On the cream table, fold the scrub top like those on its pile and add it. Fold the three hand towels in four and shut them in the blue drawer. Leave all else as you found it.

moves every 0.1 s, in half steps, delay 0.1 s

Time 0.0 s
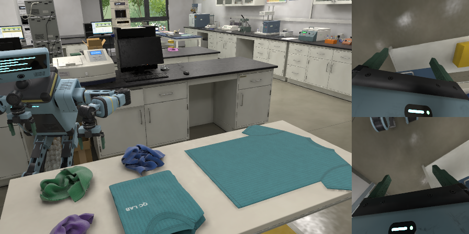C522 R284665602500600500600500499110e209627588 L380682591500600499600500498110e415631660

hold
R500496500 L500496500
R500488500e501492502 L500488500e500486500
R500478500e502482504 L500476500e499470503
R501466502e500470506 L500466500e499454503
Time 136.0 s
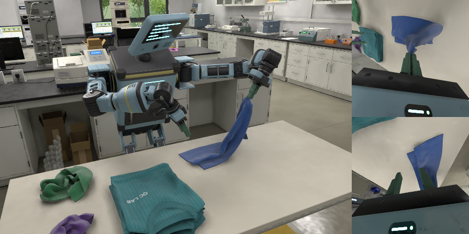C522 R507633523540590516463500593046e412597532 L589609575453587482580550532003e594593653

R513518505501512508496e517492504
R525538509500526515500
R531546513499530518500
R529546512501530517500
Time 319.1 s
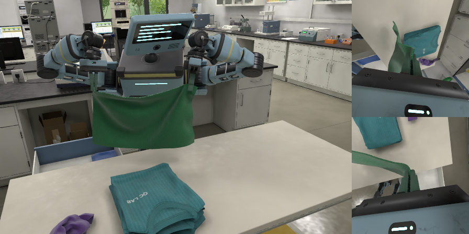C522 R409586539498594466407485465003e344566583 L513586533482593467501466406003e589569573

hold
hold
hold
hold
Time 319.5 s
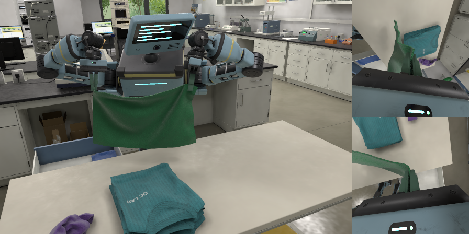C522 R409586539498594466407485465003e344566583 L513586533482593467501466406003e589569573

hold
hold
hold
hold
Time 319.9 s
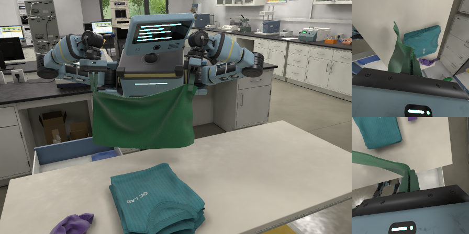C522 R409586539498594466407485465003e344566583 L513586533482593467501466406003e589569573

B499503503
B497507507
B496512512
B494517516
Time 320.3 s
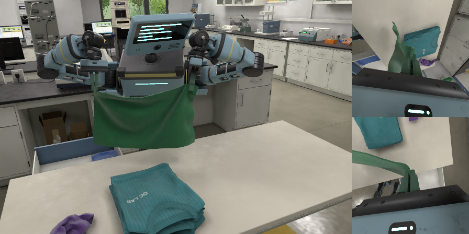C522 R411586538498594466408486465003e346566582 L515586534482593467502467406003e591569575

B493521520
B491524523
B490528527
B489531529
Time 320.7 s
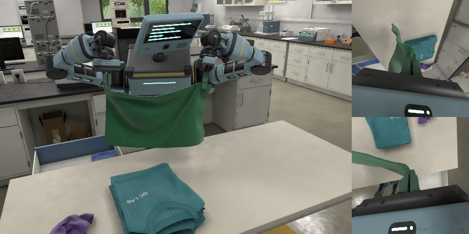C522 R426586538500594466410485459003e358566578 L531586539484593466507466406003e603569585

L503500501500500500500 B488533532
B487534534
B487536535
B487537535
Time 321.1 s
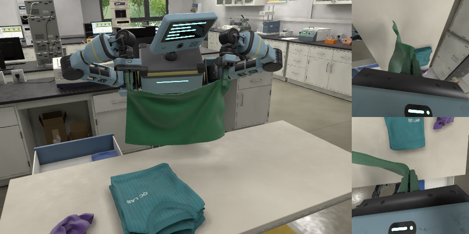C522 R448586539503594466413485452003e380566572 L552586549487593465515466407003e623569603

B486537536
B486536536
B487536535
B488535533
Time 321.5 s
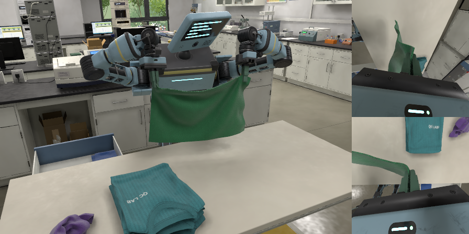C522 R479586544507594466420485442003e404566569 L581586566491593463526467409003e643569625

B488532531
B489529529
B490526526
L497498499 B492523522
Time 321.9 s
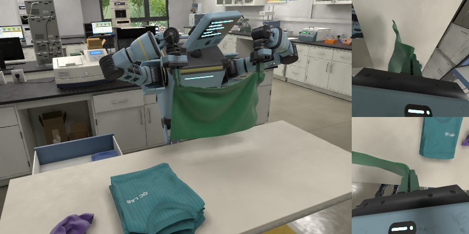C522 R503586550510594467426485435003e426566568 L603586582495593463535467412003e658569647

B494519518
B495515515
B496511511
B498506506
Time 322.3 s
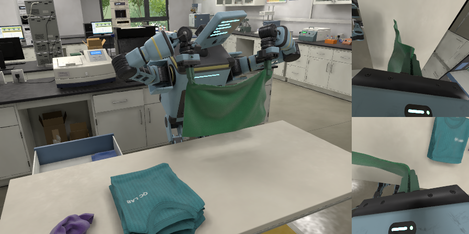C522 R518586555512594468430485431003e440566568 L615586592497593462540467414003e667569660

hold
hold
hold
hold
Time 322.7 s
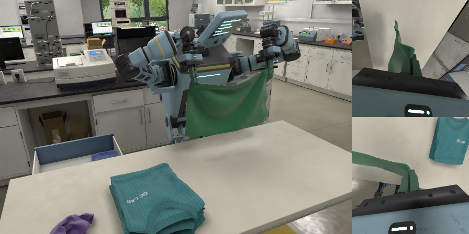C522 R520586555513594468430485430003e442566568 L617586594497593462540467415003e668569663

R502498504500498500500
hold
hold
hold
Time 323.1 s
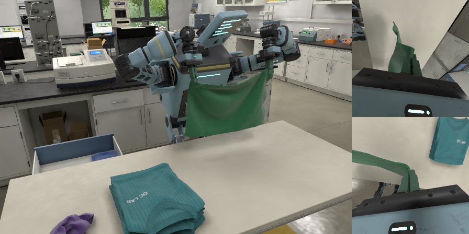C522 R520585556513594468431485429003e442566568 L617586594497593462540466415003e668569663

hold
hold
hold
hold
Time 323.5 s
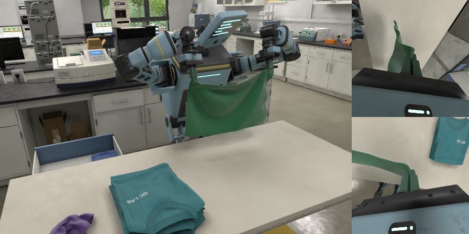C522 R520586556513594468431486429003e442566568 L617586594497593462540467415003e668569663

hold
hold
hold
hold
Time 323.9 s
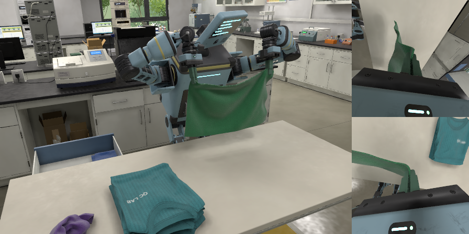C522 R520586556513594468431486429003e442566568 L617586594497593462540467415003e668569663

hold
hold
hold
hold
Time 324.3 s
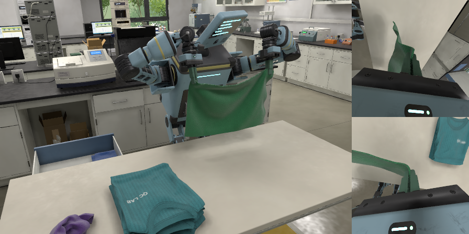C522 R520586556513594468431486429003e442566568 L617586594497593462540467415003e668569663

hold
hold
hold
hold
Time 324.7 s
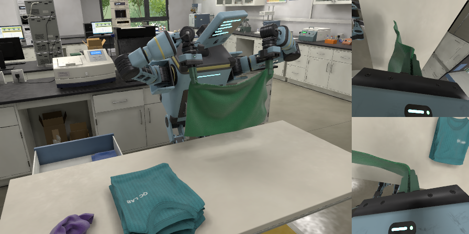C522 R520586556513594468431486429003e442566568 L617586594497593462540467415003e668569663

hold
hold
hold
hold
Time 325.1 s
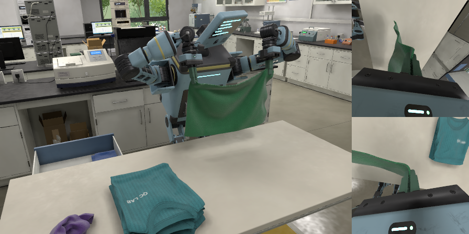C522 R520586556513594468431486429003e442566568 L617586594497593462540467415003e668569663

hold
hold
hold
R515508468499502498500 L515508468499498498500
R531518433 L532516435500498496500
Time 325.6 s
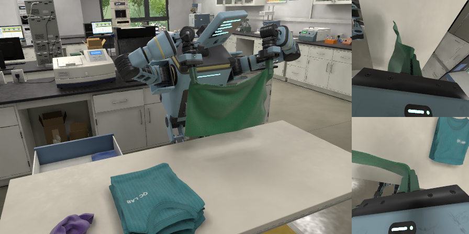C522 R520586555513594468430485430003e442566568 L617586594498593462540466415003e668569663

R538526419499504498500 L538522419500498494500
R538524419498504496500e531510485 L538522419499498492500
R537522422498504496500 L537518422499498492500
R536520425497504497500 L536516425500498494500e482498462
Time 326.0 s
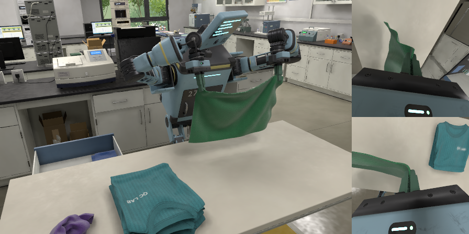C522 R528591538513594468428487432003e448569564 L625590577502593463540465415003e666571655

R537522422497504497500 L538518424498498494500
R536524420497504497500 L539520421497498493500
R534526421496502495500 L537524422495498493500
R535526423491500495500e535510490 L532526422491498495500
